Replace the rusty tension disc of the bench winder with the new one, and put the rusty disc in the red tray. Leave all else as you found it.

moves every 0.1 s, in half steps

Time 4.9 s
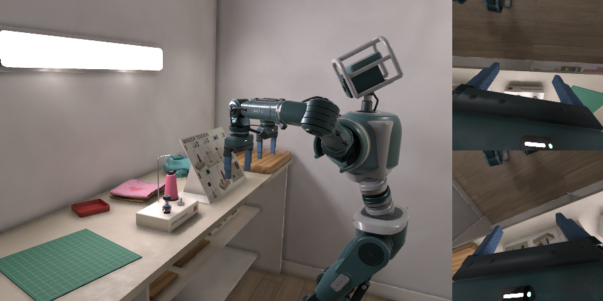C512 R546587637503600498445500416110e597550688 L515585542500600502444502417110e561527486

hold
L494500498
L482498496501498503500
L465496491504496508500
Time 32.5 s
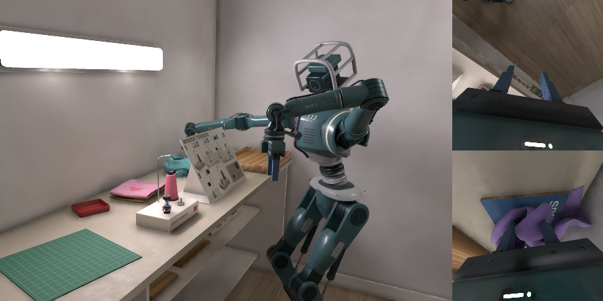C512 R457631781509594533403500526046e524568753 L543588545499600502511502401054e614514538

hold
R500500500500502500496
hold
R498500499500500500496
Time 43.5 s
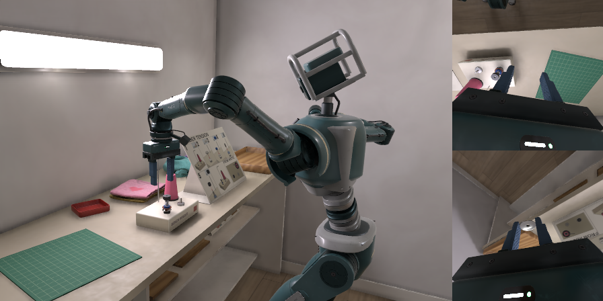C512 R590592675479594527423501436031e673562646 L453588522501600502434502424054e499514465

B505535465
B505534466
B505533467
B505532469
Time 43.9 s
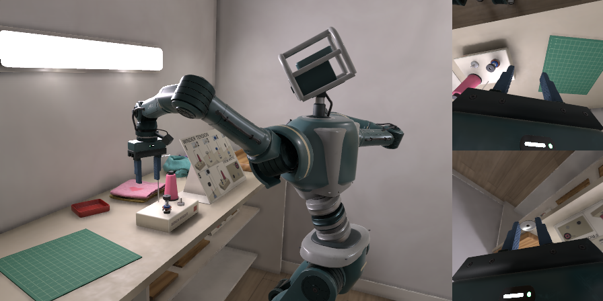C512 R594592663482594529417501444031e673562625 L442588525501600502427502432054e481514464

B504531471
B504530471
B504527473
B504526474
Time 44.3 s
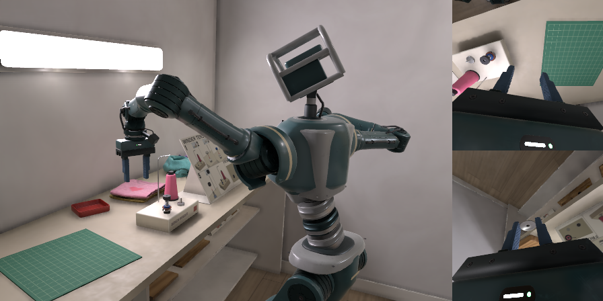C512 R596592653484594530413501452031e671562607 L433588527501600502422502438054e466514463

B503524476
B503523478
B503521480
B503519482
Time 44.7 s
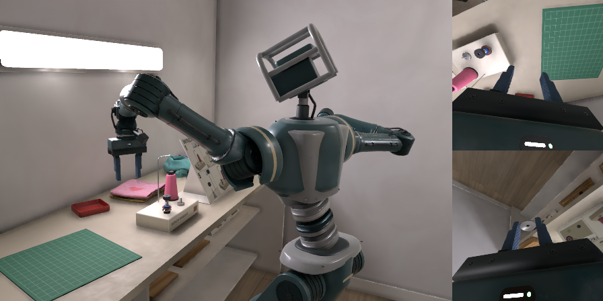C512 R596592645486594531410501457031e668562594 L425588530501600502418502443054e454514464

B502517483
B502514486
B501513487
B501511490
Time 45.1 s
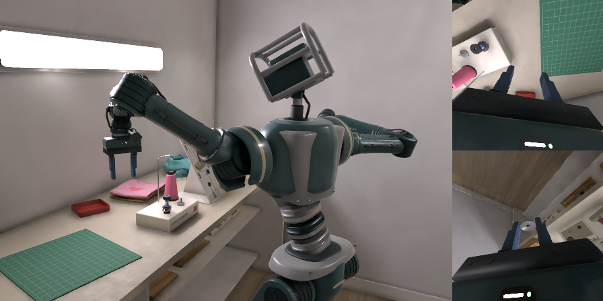C512 R597592639488594532408501461031e666562585 L421588532501600502415502447054e446514465

B501509492
B501506494
B501504495
hold
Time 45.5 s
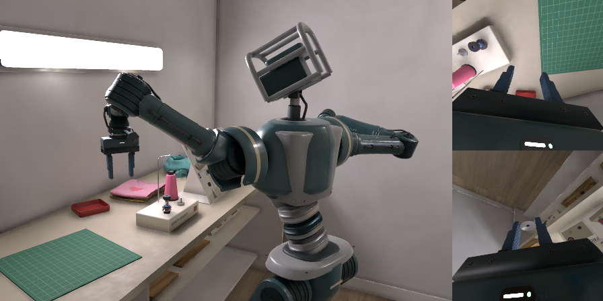C512 R597592637488594532407501463031e665562581 L419588533501600502414502448054e443514466

hold
hold
L500500500500500500490
R496500501
R491500501500498500500 L502502501
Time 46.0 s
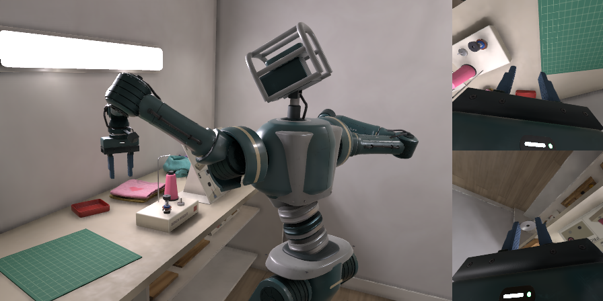C512 R597592637488594532407501463031e665562581 L419588533501600502414502448044e443514466

R484502503500496500500 L505502504500498500500
R475502506500496500500 L507502505500496500500
R466504507500494500500 L509504505500496500500
R457504508500492500500 L511504506500496500500
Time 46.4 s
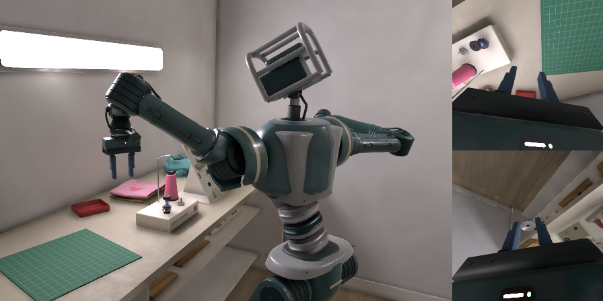C512 R592593638487594531408501460031e663560587 L420588534501600502415502447044e443514466

R446506508500490500500 L514506507500494500500
R437508509500488500500 L516506508500494500500
R430508511500486500500 L516508510500494500500
R426508511500486500500 L517508511500492500500
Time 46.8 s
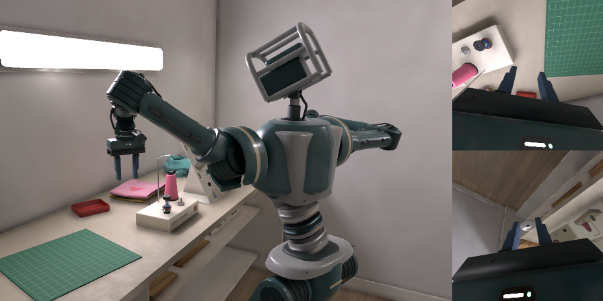C512 R578594640485594530412501452031e657558601 L424590536501600502418502443044e443513468

R426508511499486502500 L519508511500492500500
R424508509501486503500 L519508511500492500500
R427508497500486500500 L519508511500492500500
R428506482500484500500 L517508511500492500500
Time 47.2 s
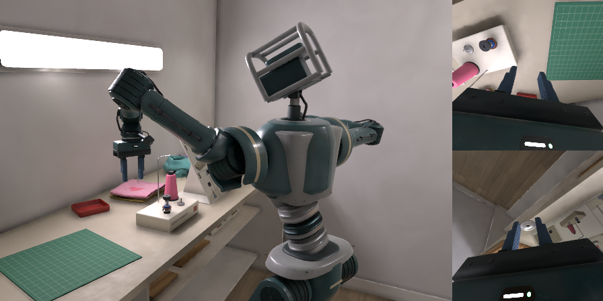C512 R562596642482594528418501443031e646556616 L428591539501600501422501438044e444511470

R427508471500484500500 L517508511500492500500
R430510464500484500500 L517508511501492498500
R432512460499484502500e441494540 L519508511501492498500
R432512458501484503500 L519510511500492500500e497502508
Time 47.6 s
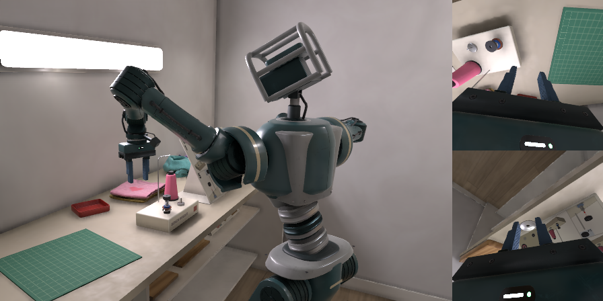C512 R548598636479594526424501435031e633556626 L432593541501600502425502434044e444510473

R435510457500484500500 L519508511500492500500e493508506
R435510457500484500500 L518510509500492500500e492510505
R433510461500484500500 L517508511500492500500e493506506
R435510461500482500500 L519508511500492500500e495506509
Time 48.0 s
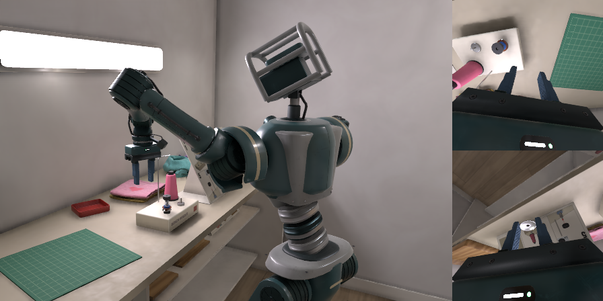C512 R532601626476594523434501425031e617556634 L436595544501600502430502429044e442512474

R435508461499484502500 L519508511500492500500e495506509
R433506461499484502500 L519510511500492500500e495504509
R435508457500484500500 L519510511500492500500e493506508
R438508454500484500500 L519508511500492500500e493506508
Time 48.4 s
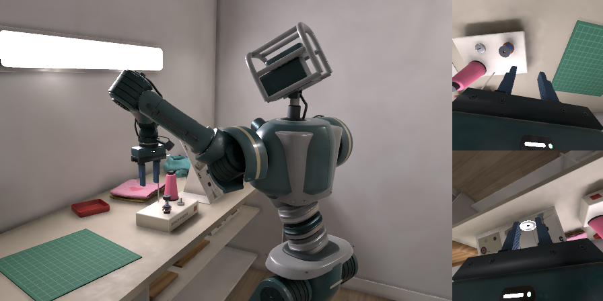C512 R518603617473594520443501418031e600556638 L441597546500600501435501424044e441513477

R446508448499484502500 L518508509500492500500e495506507
R451508442499484502500 L518508509500492500500e495506509
R452508438500486500500 L519508511500492500500e494508511
R451506437500486500500 L519508513501492498500e493506512
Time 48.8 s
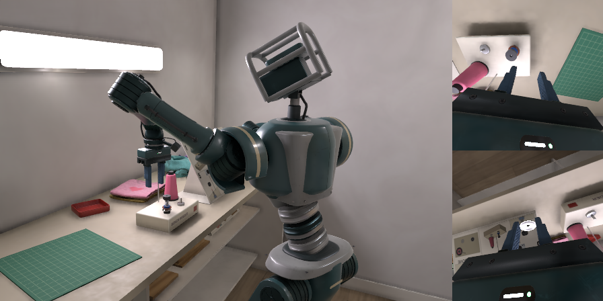C512 R507604605471594517453501412031e584557639 L445599549500600501439501421044e440514479

R450506439500484500500 L517508513501492498500e494506511
R449508441500484500500 L517508511502492501500e494506511
R449510441500486500500 L520508509500492500500e494508511
R452508440499486502500 L519508511500492500500e495508513
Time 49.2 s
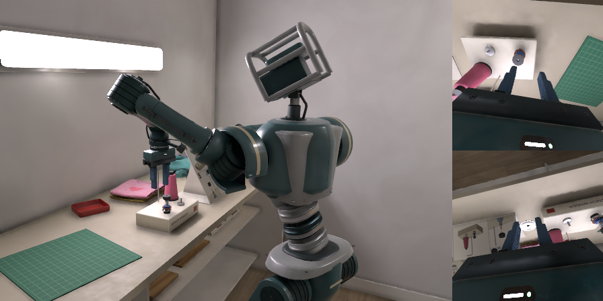C512 R496606592469594513463501407031e567557636 L449601551501600502444502417044e439515482

R457508444499486502500 L517508511500492500500e495508513
R461506450500488500500 L516506510500494500500e496506511
R465504457500488500500 L512506509500494500500e497504509
R469502463499490502500 L511504506
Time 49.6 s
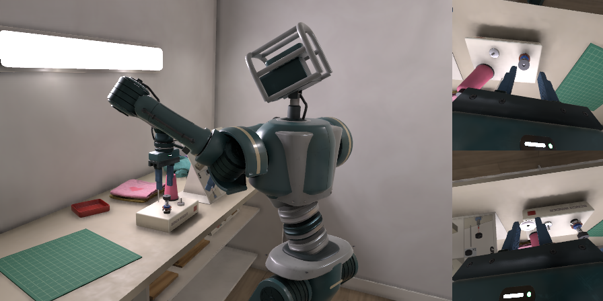C512 R487608581468594510472501404031e555558630 L452602554500600501449501414044e438517485

R474502471499492502500 L509504505500496500500
R480504478500494500500 L507502505
R486504486 L506502502500498500500
R490502492500498500500
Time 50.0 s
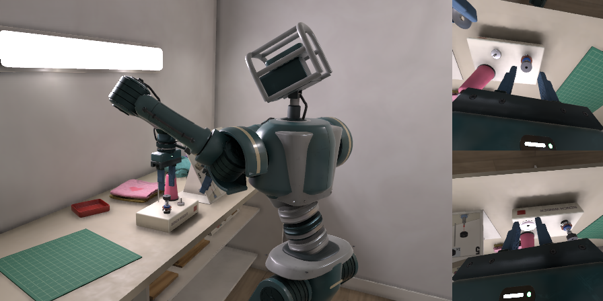C512 R482608576467594509477501403031e549559627 L453603555500600501451501413044e438516486

R497500497
L500500500
hold
hold
L500506500
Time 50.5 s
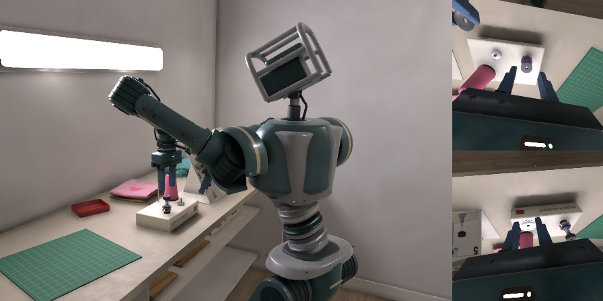C512 R482608576467594509477501403031e549559627 L453603555500600502451501413044e438516486

L499510502
L499516502
L499520502
L500522500
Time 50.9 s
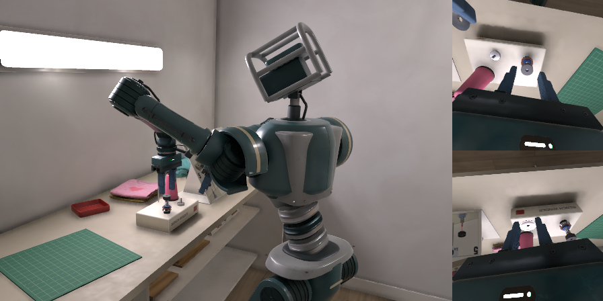C512 R482608576467594509477501403031e549559627 L453607555500600501451501413044e438517488

L500522500
L499522502
L498520499
L498518499
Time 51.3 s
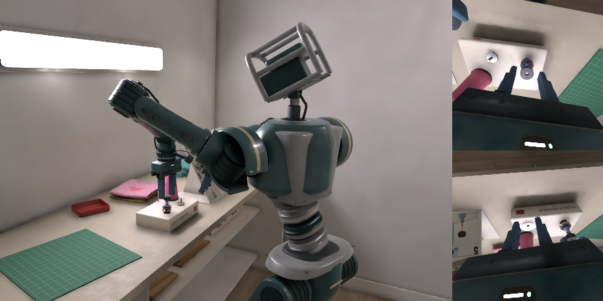C512 R482608576467594509477501403031e549559627 L453611555500600501451501413044e437519490

L500514500
hold
L499502502
hold
L500500500
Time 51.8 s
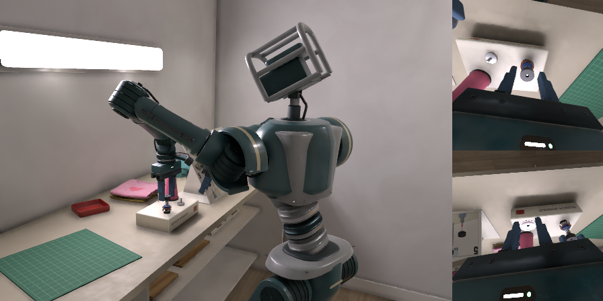C512 R482608576467594509477501403031e549559627 L453613555500600501451501413044e437519491

L500500500500500500492
hold
L500500500500500500492
hold
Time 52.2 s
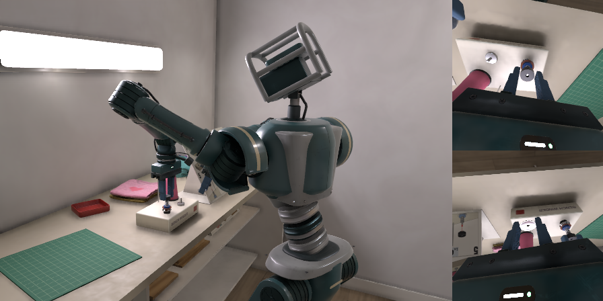C512 R482608576467594509477501403031e549559627 L453613555500600502451501413032e437519491

L500500500500500500492
hold
L499500497500500500492
hold
L501500498500500500492
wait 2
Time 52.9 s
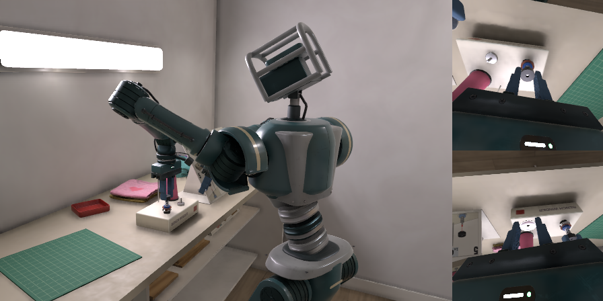C512 R482608576467594509477501403031e549559627 L453613555500600502451502413026e437519491

L498498499
hold
L498496499
L498494499
L500492500
L500488500
hold
L500486500
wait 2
R509502499
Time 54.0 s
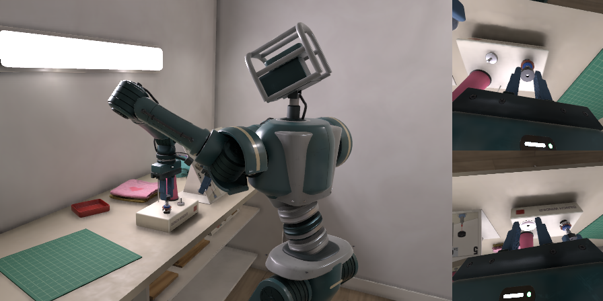C512 R481608576467594509477501403031e549559627 L453613555501600501451502413026e437519490

R516504502500498500500 L500488500
R522508504 L500490500
R526512505500498500500 L500492500
R528512506500496500500 L500494500
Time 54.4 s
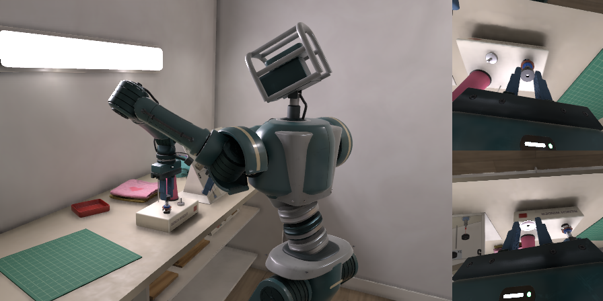C512 R486610576467594508479501402031e552559629 L453613555500600502451502413026e437519491

R527512508
R523510506 L500496500
R518506504500498500500
R510504502 L500498500
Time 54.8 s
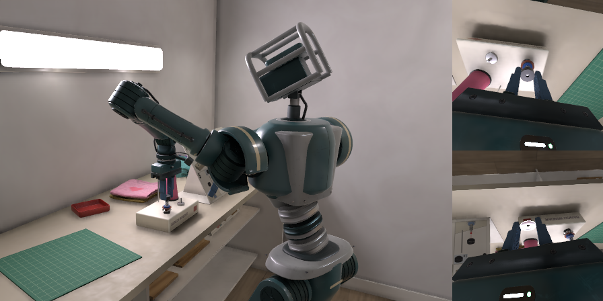C512 R490612578467594507480501402031e556561631 L453613555500600502451502413026e437519491

hold
R500500500
hold
L500498500500496500500
L500498500500484500500
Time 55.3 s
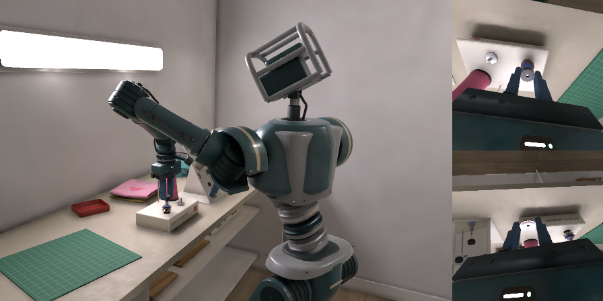C512 R491612578467594507481501402031e557561631 L453613555500600502451502413026e437519491

L500496500500470500500
L500496500500452500500e494510493
L500496500500436500500
L500496500500430500500
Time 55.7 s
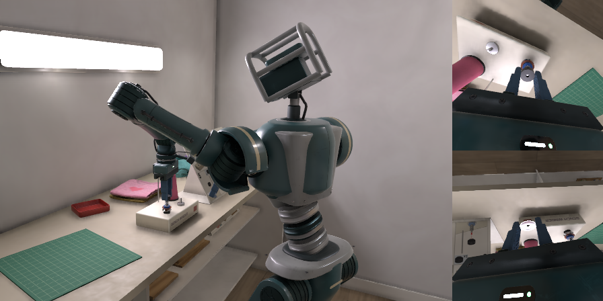C512 R491612578467594507481501402031e557561631 L453613556500600502483502401026e436520490

L500498500500430500500e499502497
L500498500500430500500e492512493
L500498500500430500500
L500498500500430500500
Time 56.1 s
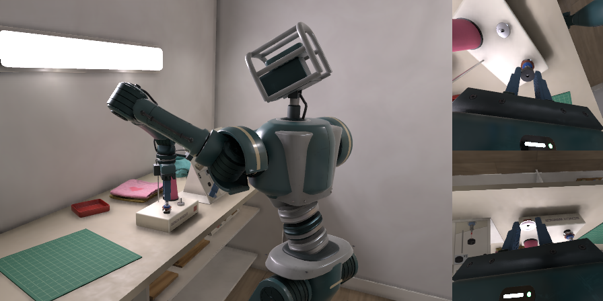C512 R491612578467594507481501402031e557561631 L452612558499600501535501406026e436520490

L500498500500430500500
L500498500500430500500
L500498500500434500500e507488505
L501498498500446500500
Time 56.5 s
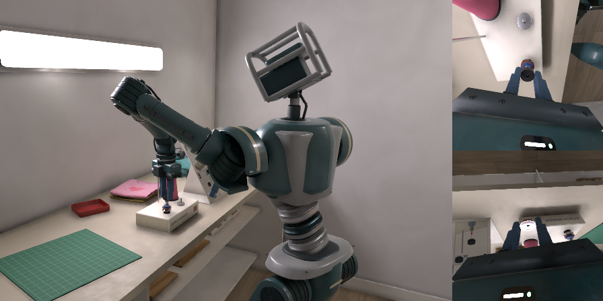C512 R491612578467594507481501402031e557561631 L450612558499600501576501436026e438517492

L501498498500460500500
L501498498500478500500
hold
hold
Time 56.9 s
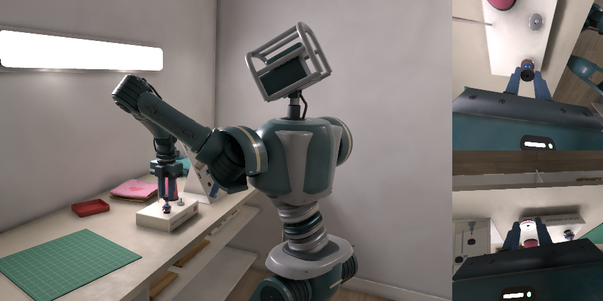C512 R491612578467594507481501402031e557561631 L450612558499600500587501451026e439516492

L501498498499500502515
L501498498499500502510
hold
L500500500
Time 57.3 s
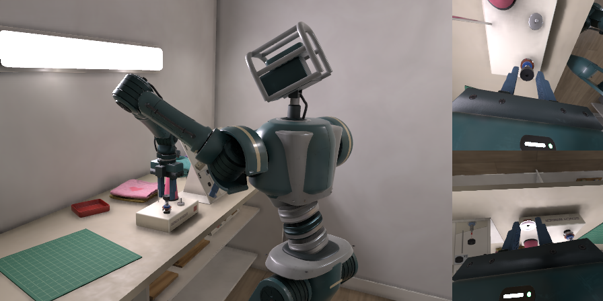C512 R491612578467594507481501402031e557561631 L450612558498600500587502451036e439515492

hold
hold
L500500500500522500500
L500500500500548500500
R498498499499500502500 L500500500500574500500
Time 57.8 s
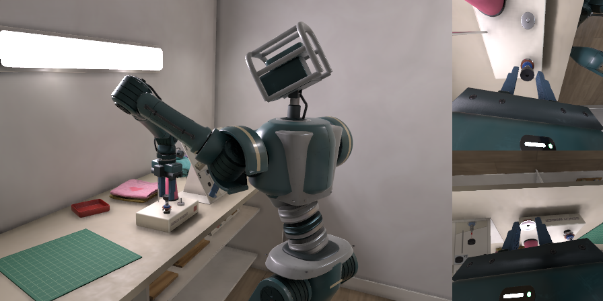C512 R491612578467594507481501402031e557561631 L450612558498600501578502437036e438516492

R496496499 L502500501500594500500
R496494499501500503500 L500500500500602500500e485528488
R496492499501498504500 L500500500500604500500
R496492499501498504500 L498500499498604499500
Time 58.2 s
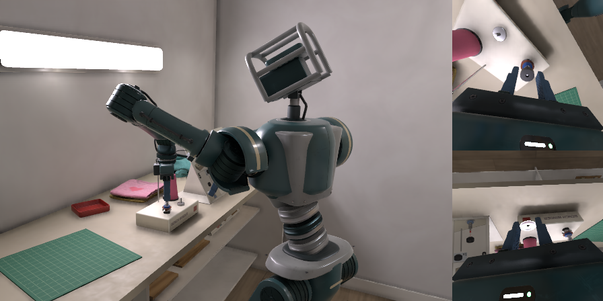C512 R490611578464593507481500402031e557560631 L453612557499600502506502400036e435521490

R496494501501500504500 L500500500498606499500
R496494501501500504500 L500500500500604500500
R496494499501498504500 L500500500500606500500
R496494499502498505500 L500500500500606500500e490520492
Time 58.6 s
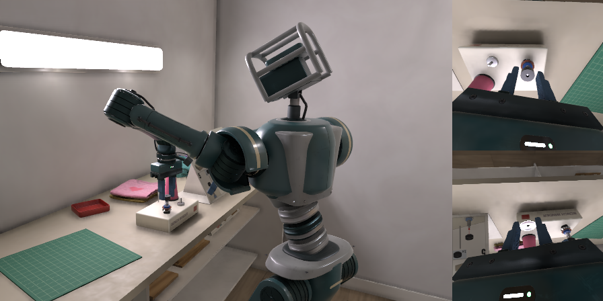C512 R489610578461592508482500402031e557560632 L453612555500600502433501425036e434524488

R496494501 L500500500500606500500
R496492501501500504500 L500500500500604500500
R496492499501500504500 L500500500500604500500
R496494499501498504500 L500500500500606500500e494516498
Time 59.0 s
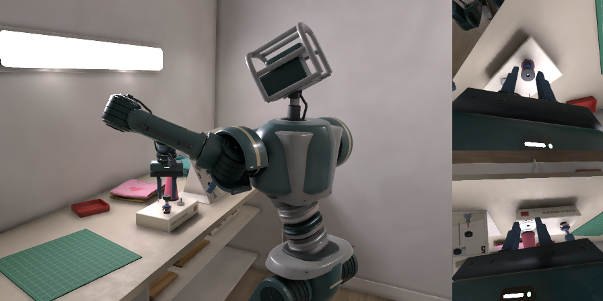C512 R488608578458591508482501402031e557560632 L452612553502600501400502494036e432528487

R496494501501498504500 L500502500500606500500e499502502
R496492501501500504500 L500502500500606500500
R496492499501500504500 L499498502500604500500
R496494499501498504500 L498500499500604500500
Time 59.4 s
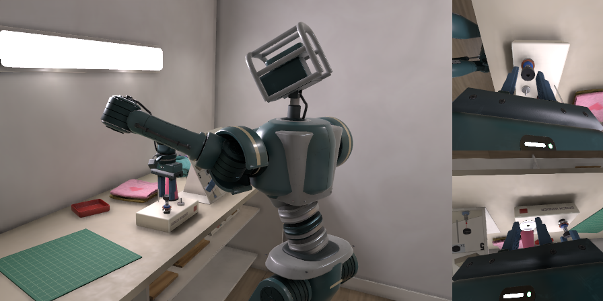C512 R487607577455589508483500401031e558559632 L450612552502600499425502566036e432529487

R496494499501498504500 L498500499500606500500e503494503
R496494501502500505500 L500500500500606500500
R497494501 L502500501499606502500
R498496499501500503500 L501502498500606500500
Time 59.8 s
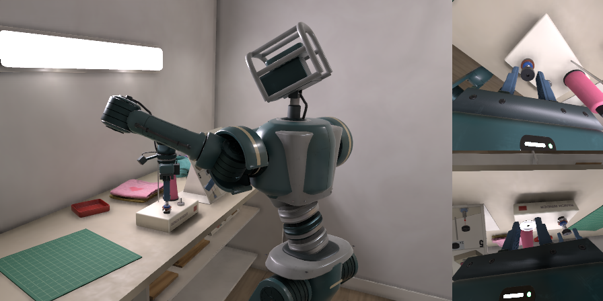C512 R487606577453588509483501401031e558559632 L448612553501600498484502599036e432529487

R497494497 L500500500500602500500e502496501
R498496499499500502500 L500500500500582500500
L502500501500560500500
R500500500 L500502500500532500500
